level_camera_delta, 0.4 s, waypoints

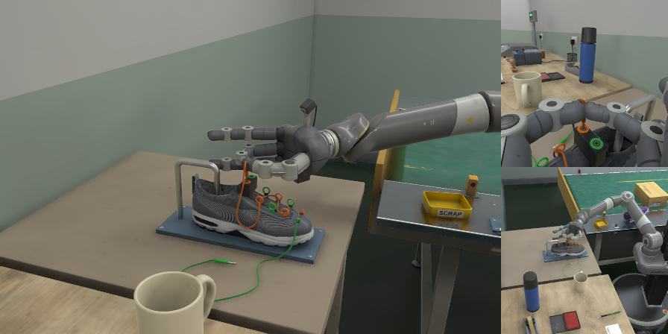R -4 302 757, -81 0 -59, -59 0 81, 0, tips 0 -11 157, 30 98 175, 0 9 160, -30 102 174. Camera 452, 0 37 93, 100 -1 0

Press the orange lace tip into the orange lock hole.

R500510501500500500500t500517488i500500500m500472479r500505496
